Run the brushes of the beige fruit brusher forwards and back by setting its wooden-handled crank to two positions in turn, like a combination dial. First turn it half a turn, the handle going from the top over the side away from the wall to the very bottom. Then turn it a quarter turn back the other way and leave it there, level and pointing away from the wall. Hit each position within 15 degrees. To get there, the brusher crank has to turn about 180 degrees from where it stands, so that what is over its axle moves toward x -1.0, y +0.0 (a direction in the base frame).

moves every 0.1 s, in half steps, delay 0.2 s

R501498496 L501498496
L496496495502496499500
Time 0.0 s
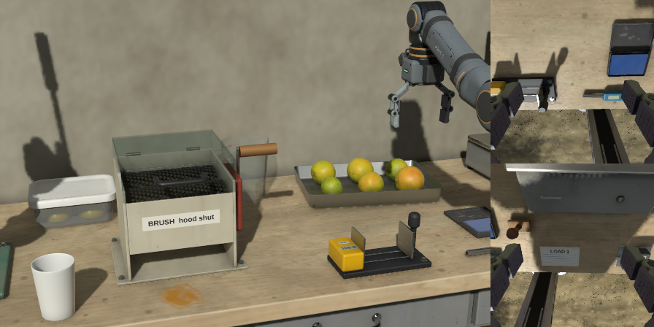C518 R699600641500600500597500526106e719571566 L594600613500600500597500526106e614571538

L490494493504492501500
L475492486511482501500
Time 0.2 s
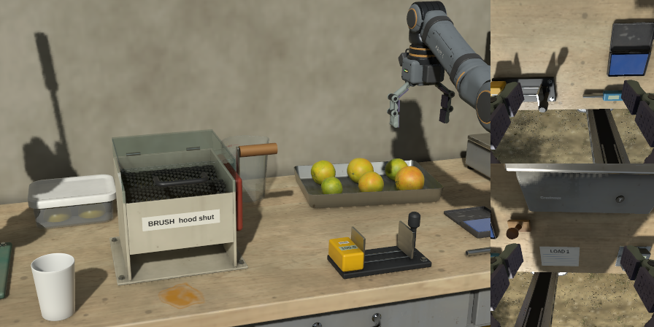C518 R699600641500600500597500526106e719571566 L594600613500600500596500526106e614571538

L459488478515472502500
L446486469519464501500
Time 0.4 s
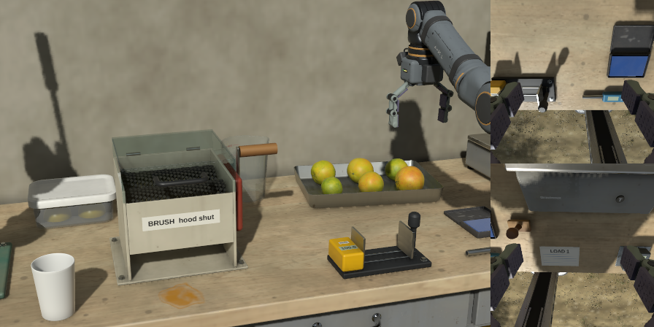C518 R699600641500600500597500526106e719571566 L592599612500600503595500530106e613572537

L440482465519460501500
L440482465519458501500
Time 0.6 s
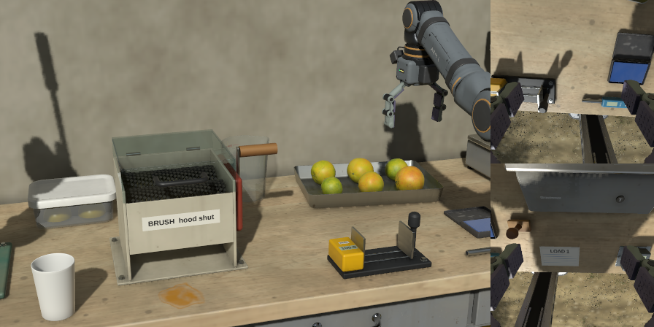C518 R699600641500600500597500526106e719571566 L588598610499600508591498540106e610576534

L441484467519458501500
L441486469521460500500
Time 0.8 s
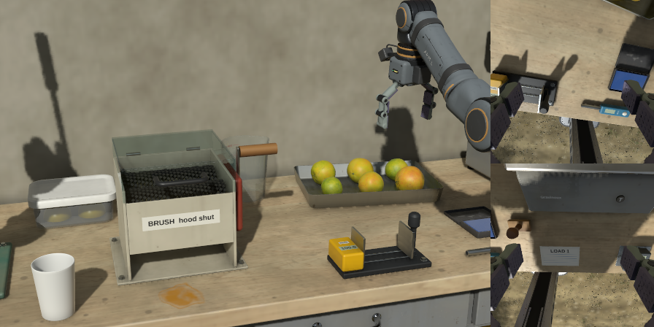C518 R699600641500600500597500526106e719571566 L582597607497599514585495552106e606579530

L441488469521460500500
L439488469519460503500
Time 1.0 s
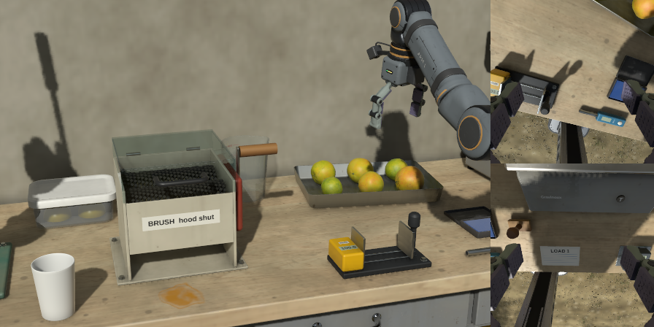C518 R699600641500600500597500526106e719571566 L577596604495598520578492562106e602581526

L438488470519460503496
L438488470519460503500
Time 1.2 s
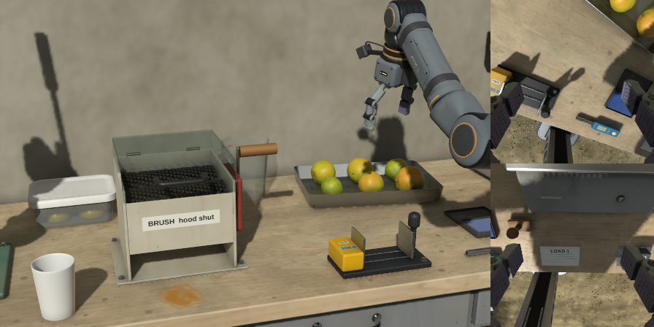C518 R699600641500600500597500526106e719571566 L571595602491596525570488571106e598583521

L438490470521460500488
L438492470521460500500
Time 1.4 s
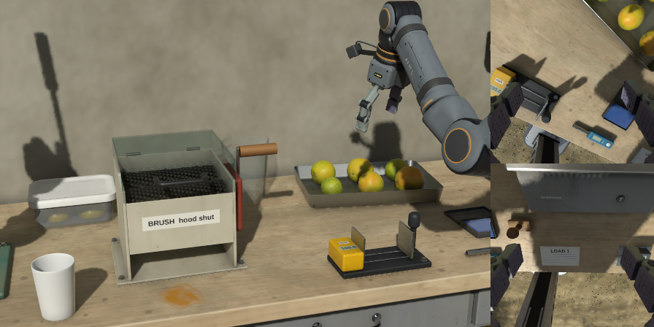C518 R699600641500600500597500526106e719571566 L566594599487595530560484578106e594584517

L438492470521460500478
L438492472519458503500
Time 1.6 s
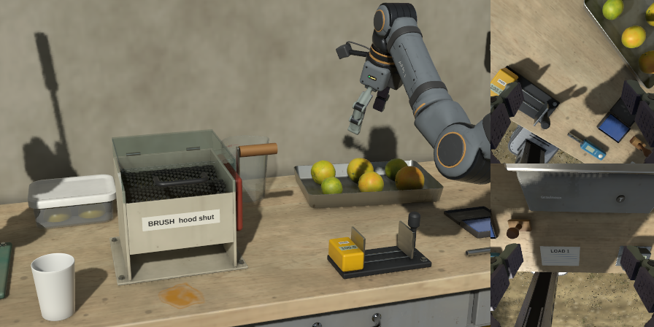C518 R699600641500600500597500526106e719571566 L560593597483592534550478584104e589585512

L436494472519458503478
L436496472519460503500
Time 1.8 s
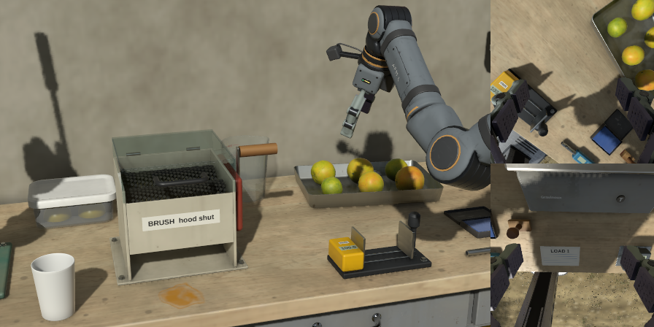C518 R699600640500600500597500526106e719571566 L554593594478590537539473588085e585585506

L436496470521460502490
L436496472521460502500
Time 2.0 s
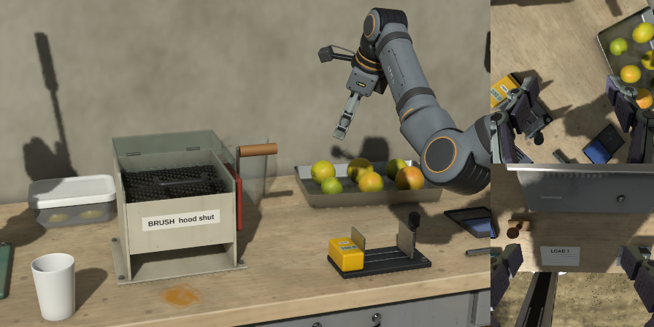C518 R699600641500600500597500526106e719571566 L548593592472588539528468591074e582584502

L434496471521460502495
L434498473521460502500
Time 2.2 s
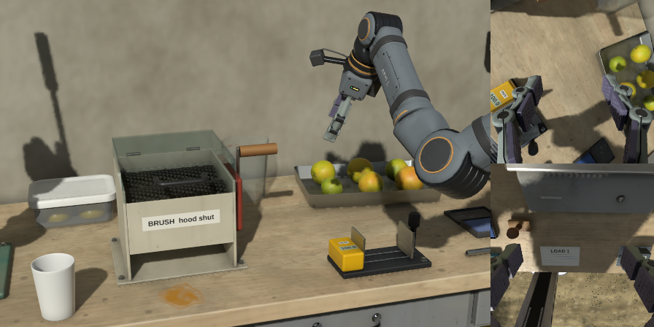C518 R699600641500600500597500526106e719571566 L542592590467585541516462591067e578584497

L434500471519460503500
L434500473519458503500
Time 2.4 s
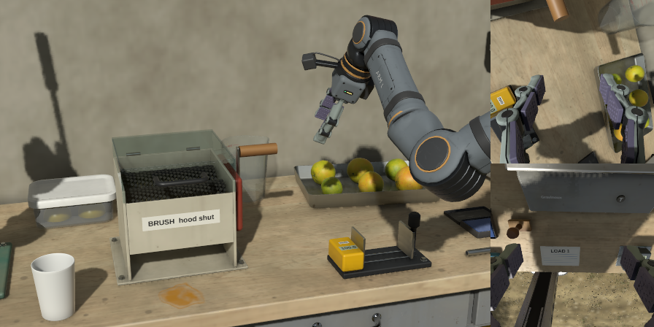C518 R699600640500600500597500526106e719571566 L536592587461582542505456590064e576582492

L434500473519458501500
L444500476519464501500
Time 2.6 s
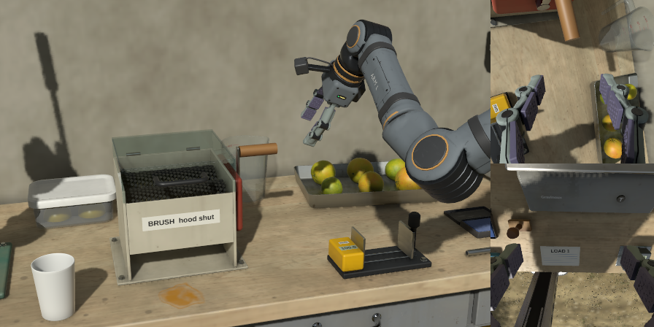C518 R699600640500600500597500526106e719571566 L530593585455579542494451587064e574581489

L457500481515474502500
L476500488509486502500
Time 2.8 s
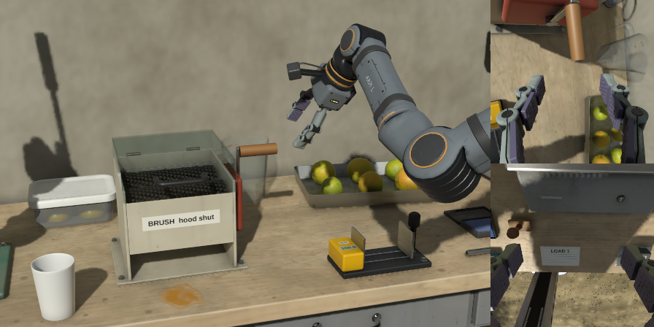C518 R699600641500600500597500526106e719571566 L524593583450577541483446582064e572580487

hold
hold
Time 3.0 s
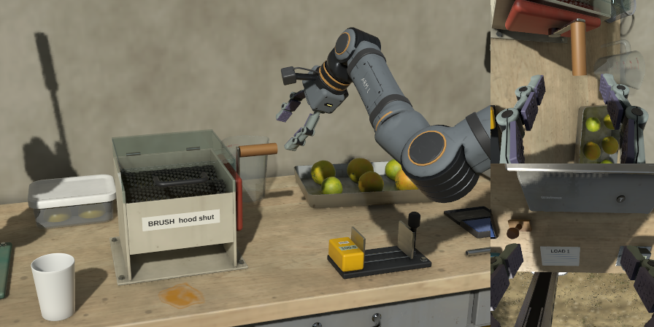C518 R699600640500600500597500526106e719571566 L521593582448575540479443579064e572579485

L503496497
hold
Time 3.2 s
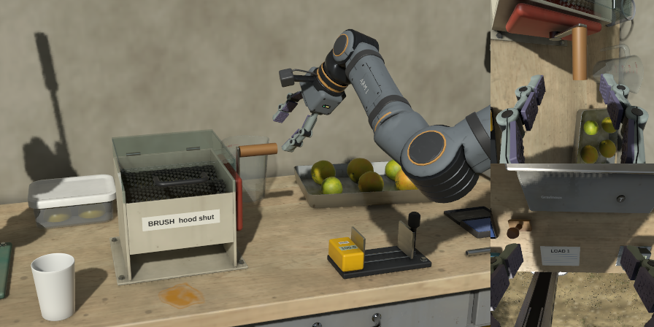C518 R699600641500600500597500526106e719571566 L520593582448575540479443579064e571579485

hold
L496502501
L488512508500500500494
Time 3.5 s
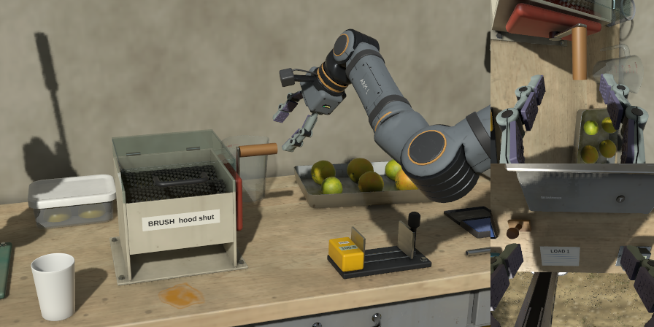C518 R699600641500600500597500526106e719571566 L520593582448575540479443579064e571579485

L474524520
L462538529500498500485
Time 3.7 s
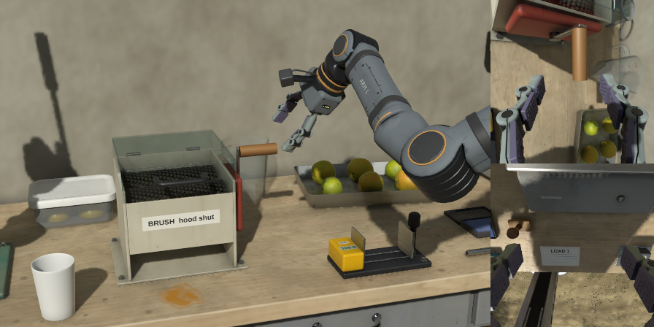C518 R699600640500600500597500526106e719571566 L519594582448575540479443579064e572579486

L455544533
L455546533501500502491
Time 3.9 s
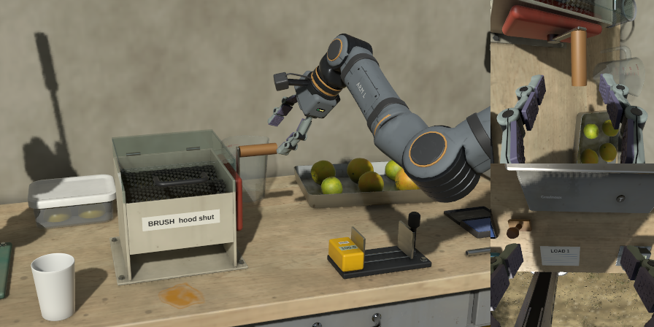C518 R699600640500600500597500526106e719571566 L516597585448575540478443579055e574580490

L464536527
L478524517501500502471
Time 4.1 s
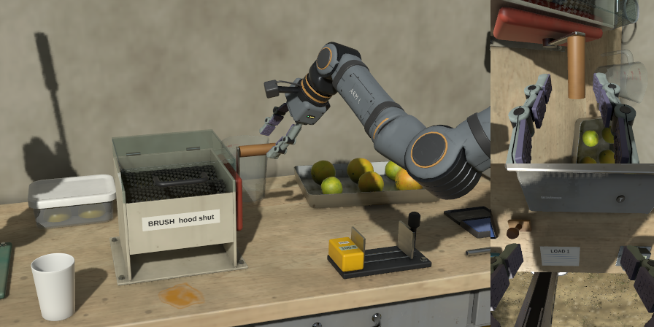C518 R699600641500600500597500526106e719571566 L511602588448575540478443579046e575581494

L488512508
L495504504
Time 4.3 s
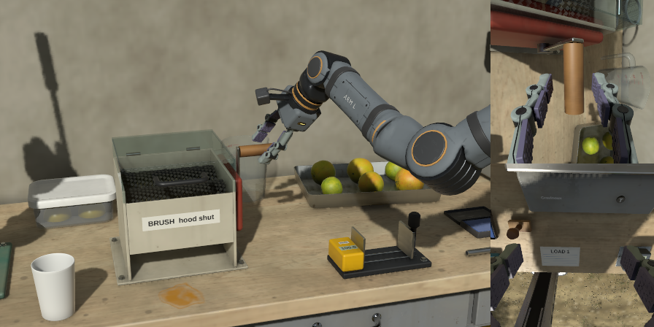C518 R699600641500600500597500526106e719571566 L508605590448575540478443579041e577581497

L498502501
hold
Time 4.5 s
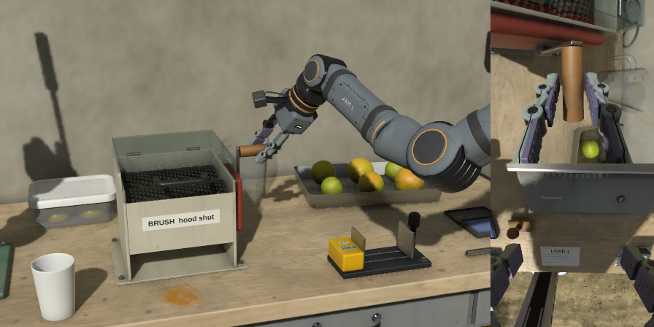C518 R699600640500600500597500526106e719571566 L508606591447575540478443579023e577581499

L500504494
L502504485502500499494
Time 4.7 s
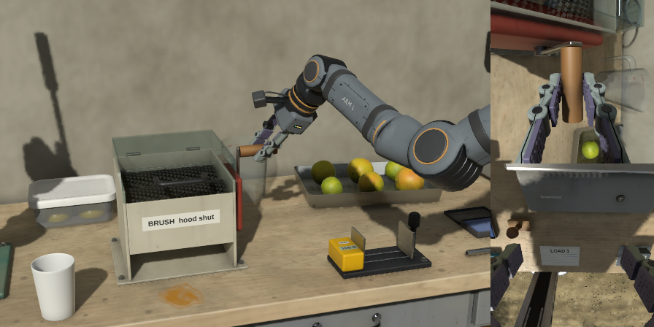C518 R699600640500600500597500526106e719571566 L508606591447575540479443579023e577581499

L507508465504500501500
L512514440504500501500
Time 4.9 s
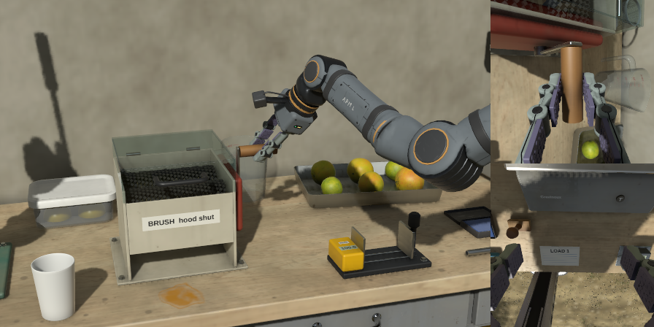C518 R699600641500600500597500526106e719571566 L508606591447574541479442579023e577581498

L518524422506500500500
L517536420506498500500
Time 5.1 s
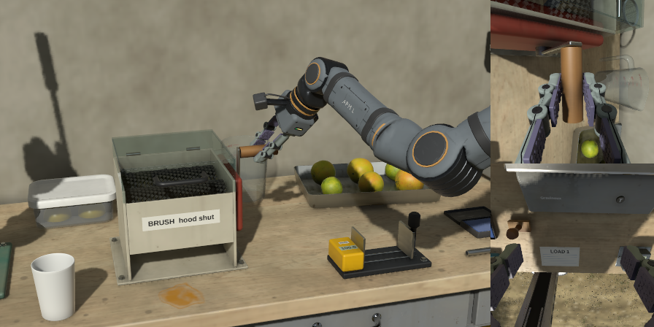C518 R699600641500600499597500526106e719571566 L509606587446573543480440577023e575582491

L517546429509498502500
L514558440509498502500
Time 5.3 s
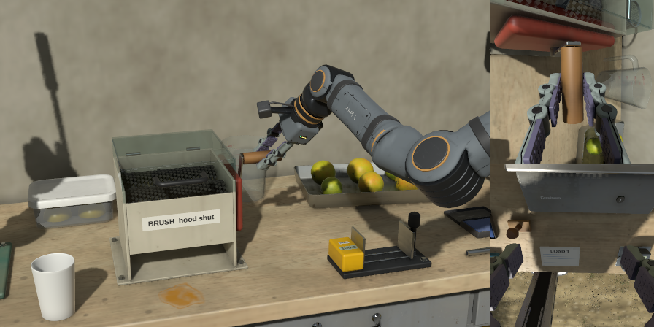C518 R699600641500600500597500526106e719571566 L510609581446571545480437575023e572580480

L512570453509500502500
L509576464509500502504
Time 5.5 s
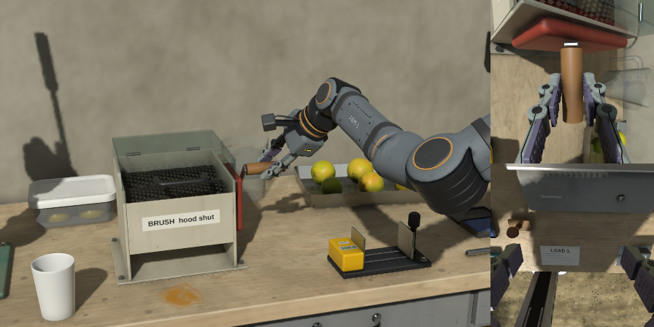C518 R699600640500600500597500526106e719571566 L512613575445569547481434573023e570578471

L506580478509500502500
L502580491511498501500
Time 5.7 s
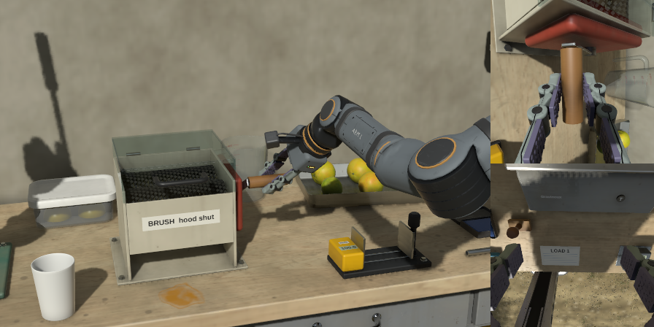C518 R699600640500600500597500526106e719571567 L512620572444567550482432571023e571578467

L497580505513498501500
L495578518513498503500
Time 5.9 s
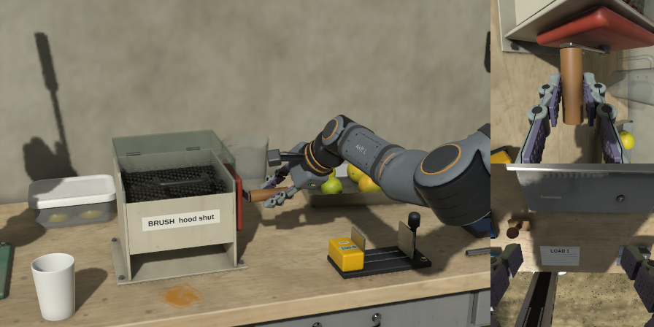C518 R699600640500600500597500526106e719571567 L513627571444564552482429568023e573582466

L492572531513500503500
L489566543511500503500
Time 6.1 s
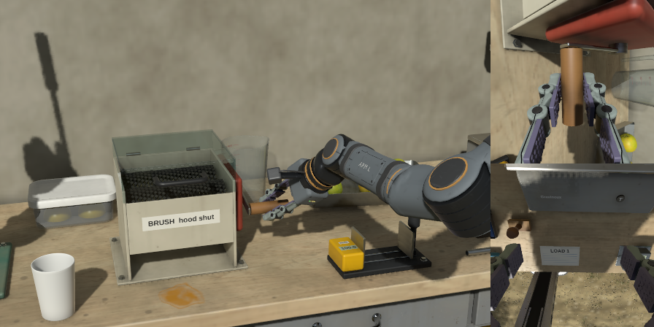C518 R699600640500600500597500526106e719571567 L512634573443561555483426565023e577586468

L488558553513500503500
L484548563513500503500
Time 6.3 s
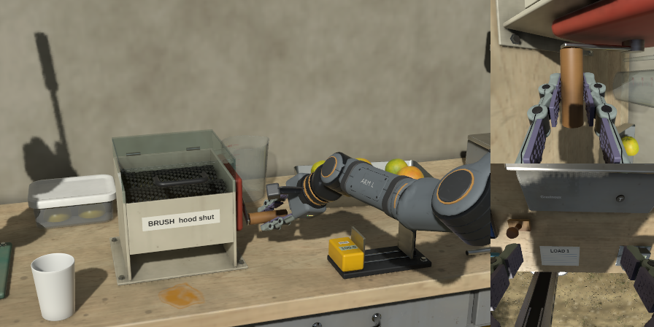C518 R699600640500600500597500526106e719571566 L511640576442558557484423561023e581591473

L485534566515500502500
L485522566516500504500
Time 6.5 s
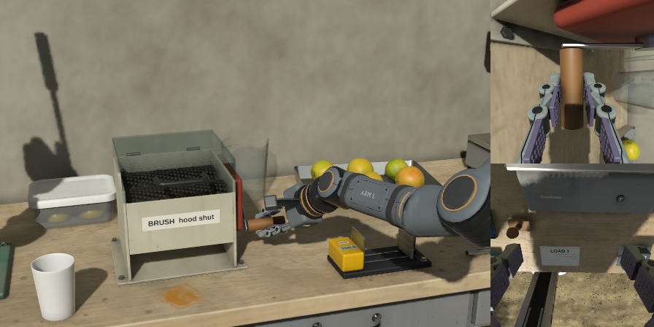C518 R699600640500600500597500526106e719571566 L509645582441555560484420558023e585594481

L489510557513502503500
L493502541509502502500
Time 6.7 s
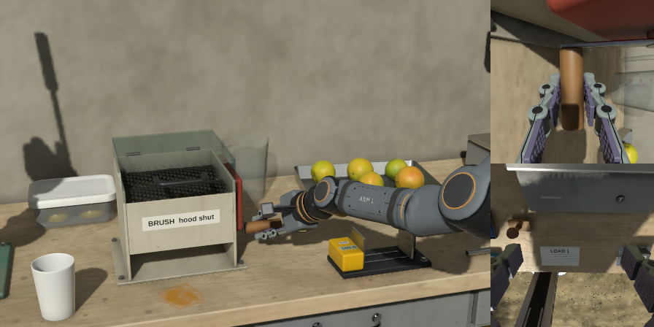C518 R699600641500600500597500526106e719571566 L508648588441551562485417554023e587594489

L498496523
hold
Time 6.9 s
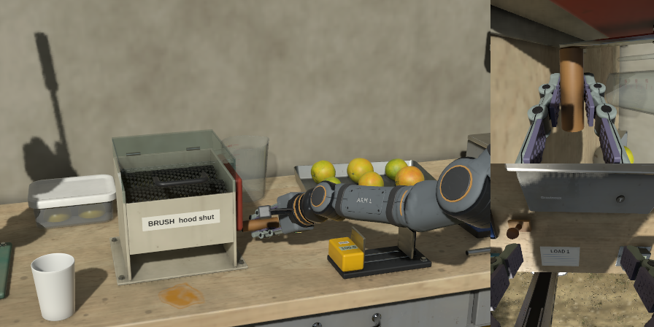C518 R699600641500600500597500526106e719571566 L506649592441548565486415551023e588592495

L504494501500500500504
hold
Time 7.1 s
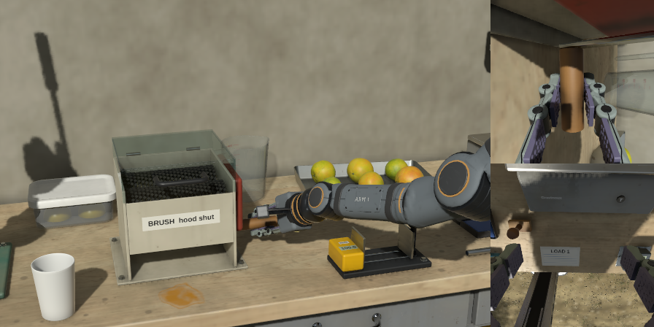C518 R699600641500600500597500526106e719571566 L506649593441548565486415551023e588592497

hold
hold
